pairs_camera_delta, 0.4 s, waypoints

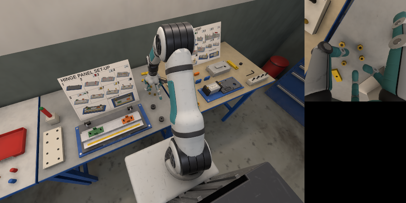R 4 -100 999, 0 57 82, -99 13 -9, 47, tips 0 -38 140, 112 -37 129, 16 22 133, -17 23 133, -113 -37 129. Base. Head -23 55. Camera 818, 0 -57 -82

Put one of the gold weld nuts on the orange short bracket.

position x=-5 y=+4 z=+0 rotation rx=+0.0 ry=-6.6 rz=-9.5 grip=-16 thumb thumb_x=+0 thumb_y=+14 thumb_z=-7 index index_x=+0 index_y=+0 index_z=+0 middle middle_x=-2 middle_y=-4 middle_z=-1 ring ring_x=+3 ring_y=-4 ring_z=-1 little little_x=+0 little_y=+0 little_z=+0 | base forward=-1 left=-1 turn_left=+0.0 | head pan=+0.2 tilt=-0.2
